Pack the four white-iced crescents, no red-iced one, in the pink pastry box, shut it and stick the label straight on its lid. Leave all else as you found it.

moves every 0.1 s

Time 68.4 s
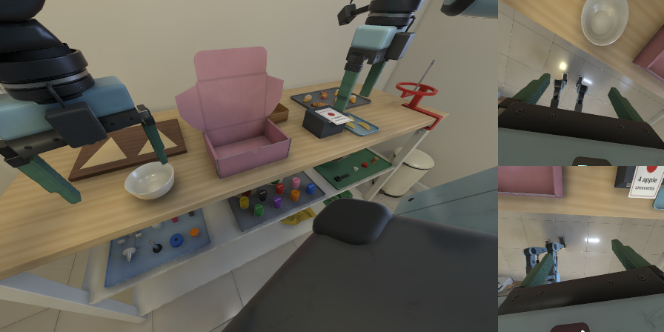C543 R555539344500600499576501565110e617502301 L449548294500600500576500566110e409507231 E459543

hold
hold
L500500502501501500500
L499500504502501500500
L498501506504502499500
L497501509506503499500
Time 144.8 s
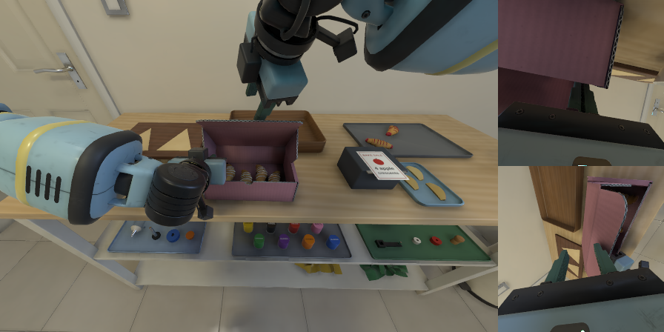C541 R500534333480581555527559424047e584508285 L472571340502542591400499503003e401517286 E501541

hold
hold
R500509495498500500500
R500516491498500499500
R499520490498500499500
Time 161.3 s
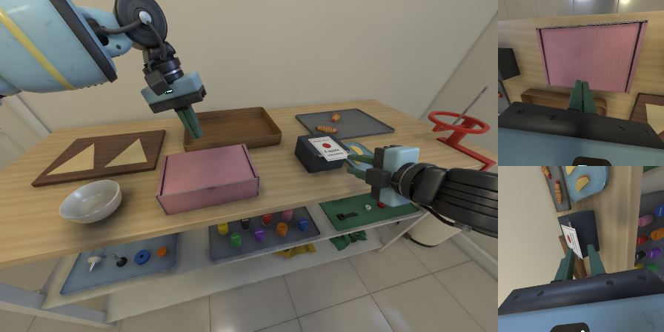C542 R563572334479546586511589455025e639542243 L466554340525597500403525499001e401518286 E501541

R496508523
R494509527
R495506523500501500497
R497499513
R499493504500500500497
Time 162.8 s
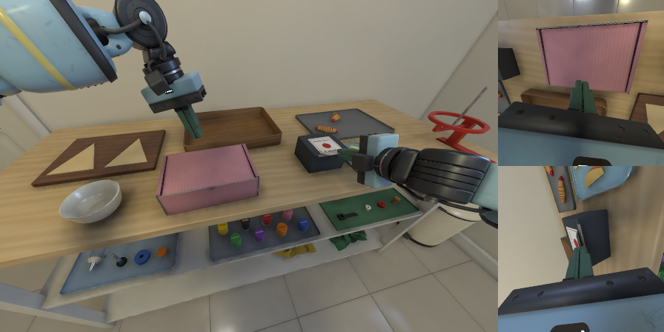C542 R561571345479546586511589455000e635541252 L466554340525597500403525499001e401518286 E501541

hold
R500485496 L491501498500497500500
R501469492 L482503496500493500500
R501455486 L478503494500491500500
R497450483e501478492 L479503494500492500500
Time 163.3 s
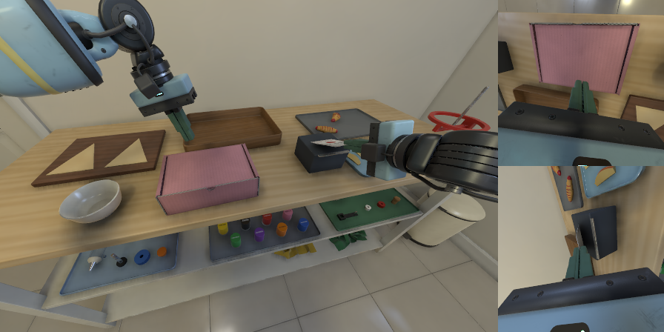C542 R561560342479546586511589455000e636537250 L460555339525597502404525491001e395519283 E501541

R483458485e495478505 L480503495500492500500
R465472489e485478522 L479504496500492500500
R447487493 L478504496500491500500
R437495496500499499500 L479503496500492500500
R433500497e456483550 L487502497500495500500
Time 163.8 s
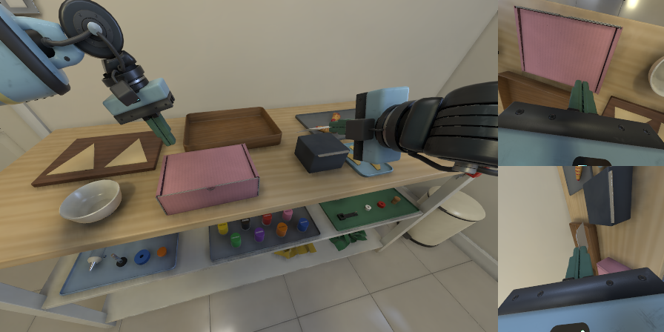C542 R541546336479547586512589455000e625526263 L449557336524597506406525476001e385520277 E501541

R433501497e449484548
R434501497e445485543
R434501496500499500500e442487537
R433500496e437489532
R433501495501499500500e436494527
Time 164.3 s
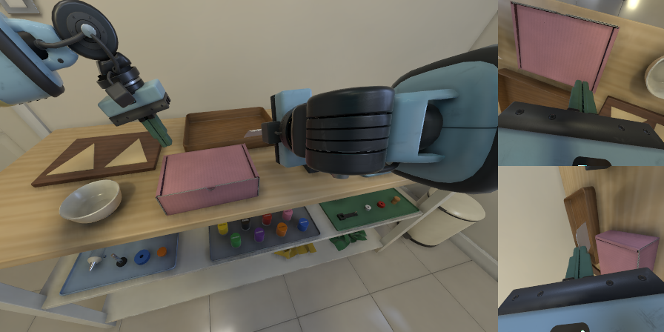C542 R508547334478547586512588455000e594518285 L448557336524597507407525475001e384520277 E501541

R437504494e438498521
R442507494e442498514
R450509493
R458510493
R473508495
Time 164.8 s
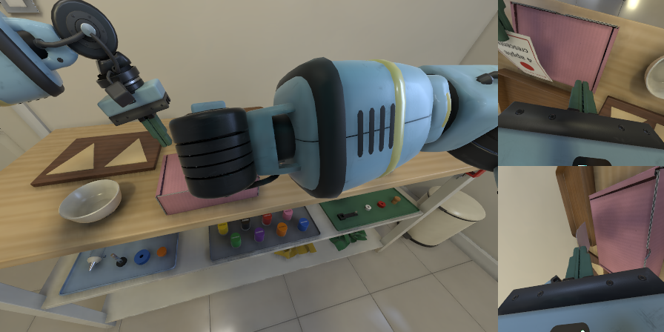C542 R476550330478546586512589456000e565518292 L448557336524597507407525475001e385520277 E501541

R486504497
hold
R499500500
hold
hold
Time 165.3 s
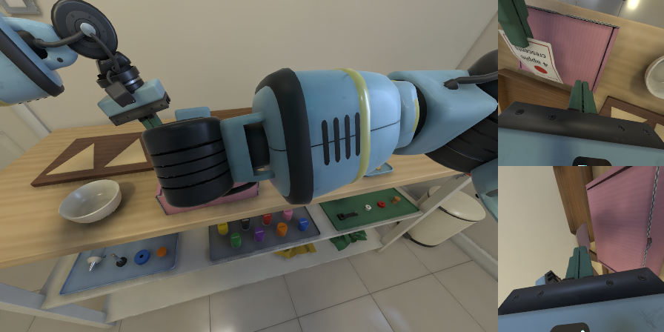C542 R472551330478546586512589456000e561518292 L448557336524597507407525475001e385520277 E501541

hold
hold
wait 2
R501508499 L512506504
R502515498 L524512509
R503518499 L529515512
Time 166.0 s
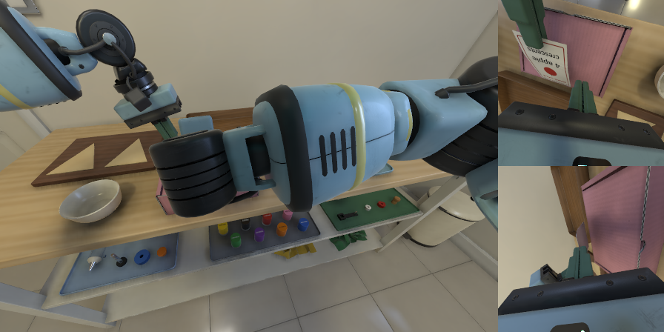C541 R472555329478546586512589456000e561520293 L453560338524597506407525475001e388521280 E501541

R502516499 L528513513
R501513499 L528513512e523500514
R500512499 L528513512
R501515496 L524513510
R502520491 L518515507
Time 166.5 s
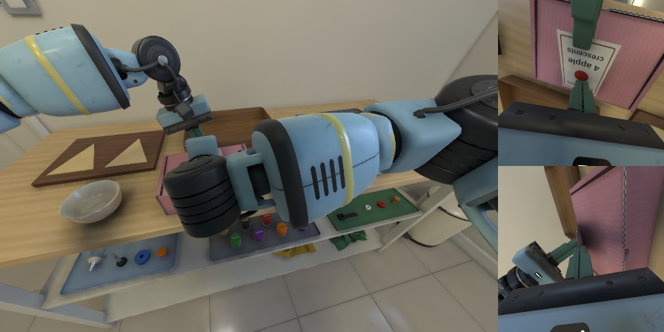C542 R473564328478546586512589456000e561525294 L468568345524597506407525475001e400522287 E501541

R502520491 L510515504
R501517494 L503515502
R500511497 L500513500
L500509500
L500509500
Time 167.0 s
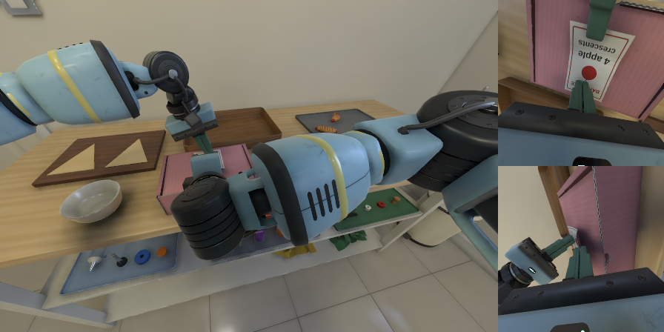C541 R474570326478546586512589456000e560529295 L470572346525597507407526475001e401525289 E501541

hold
hold
R500499499499499500512
hold
hold
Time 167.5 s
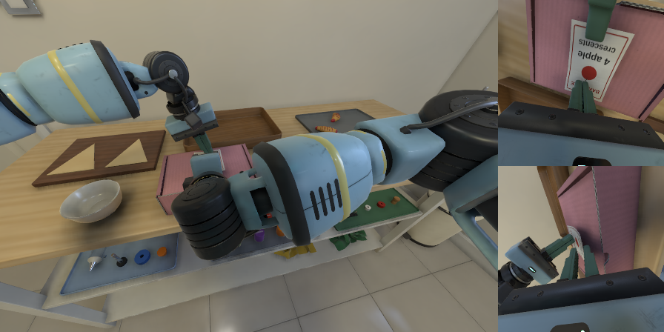C541 R474570325477546586512589455012e561529295 L470572346524597507407525475000e401525289 E501541

R500500501
R502499493
R506497477
R509499467499499500497e499493498
R508504466498497499500
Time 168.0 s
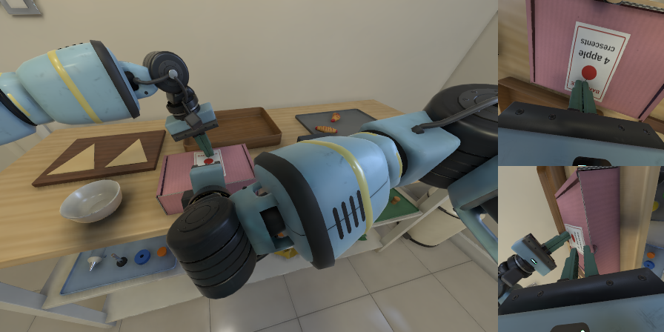C541 R476569315476547585513588455008e561527295 L470572346524597507407526475000e401525289 E501541

R505514475495493498500
R501524487492489498497
R499526500493490498500
R497518510496495499500
R496509512
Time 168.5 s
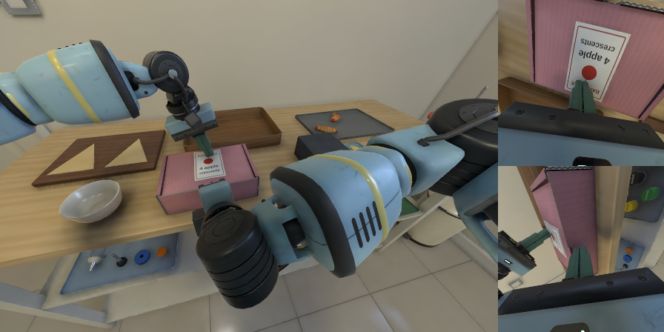C541 R476579312467555576522583449001e566531295 L470572346524597507407525475000e401525289 E501541

R498503507
hold
hold
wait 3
R500501502
hold
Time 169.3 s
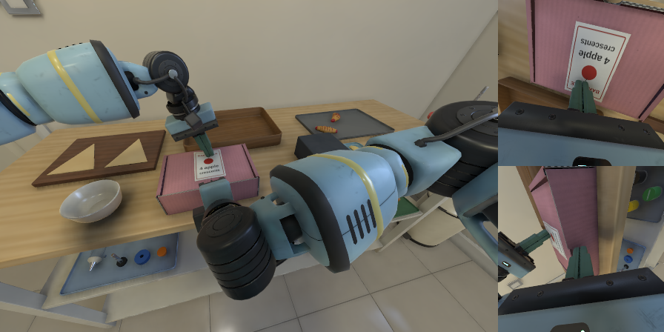C541 R476579313467555576522583449001e566532296 L470572346524597507407526475000e401525289 E501541

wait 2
L500507500
L500504500
L501503496
L503504487
L505505480
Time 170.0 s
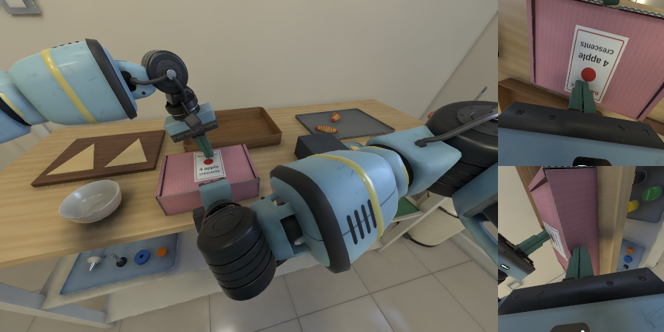C542 R476579313467555576522583449000e566532295 L470572343524597508407526475000e400524288 E501541

L506505476
L507505475
L506505476
L506505476
R499499502 L507505475
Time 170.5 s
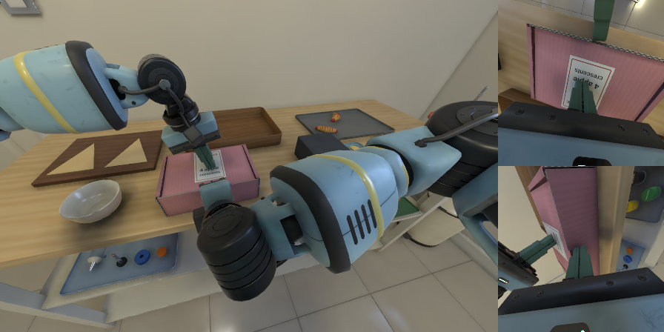C542 R476579312467556576522583449000e566532295 L473572332524597508407525475001e396523286 E501541

L507505475
L506505476
L505504480
L503504488
hold
